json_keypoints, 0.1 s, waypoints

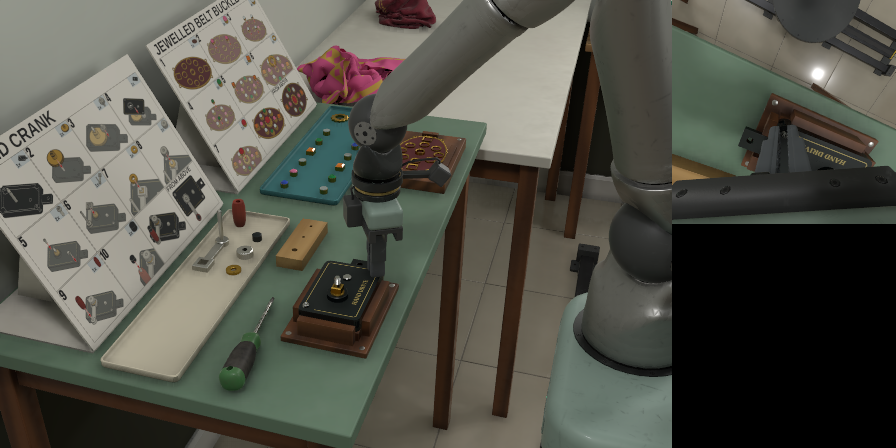R 406 18 57, 0 0 -100, -50 87 0, 8. Camera 129 976 729, 28 -81 -52, -95 -32 -1
{"arm": {"points": [405.9, 17.8, 177.0, 412.6, 5.8, 57.0, 398.9, 29.9, 57.0]}}

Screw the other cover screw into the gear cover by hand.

{"arm": {"points": [406.3, 17.9, 176.0, 415.9, 1.8, 56.0, 396.6, 34.2, 56.0]}}
